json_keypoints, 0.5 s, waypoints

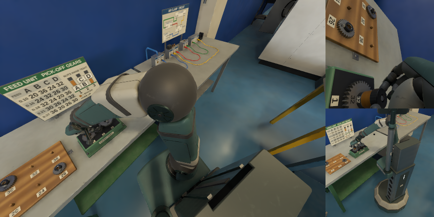R 436 339 941, 31 -14 -94, 39 92 0, 14, tips 17 25 106, 17 66 107, 7 44 72. Base. Camera 4 133 1462, 53 -33 -78, -53 -85 0
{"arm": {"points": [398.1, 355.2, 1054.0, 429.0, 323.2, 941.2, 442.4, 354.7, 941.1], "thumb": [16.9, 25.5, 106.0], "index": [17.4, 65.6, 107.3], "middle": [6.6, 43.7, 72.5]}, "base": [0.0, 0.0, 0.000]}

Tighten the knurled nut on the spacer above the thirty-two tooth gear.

{"arm": {"points": [409.4, 353.9, 1057.8, 429.5, 330.3, 941.5, 439.6, 347.6, 941.4], "thumb": [18.9, 42.7, 99.1], "index": [21.4, 47.7, 98.4], "middle": [6.6, 43.8, 66.7]}, "base": [0.1, 0.0, -0.001]}
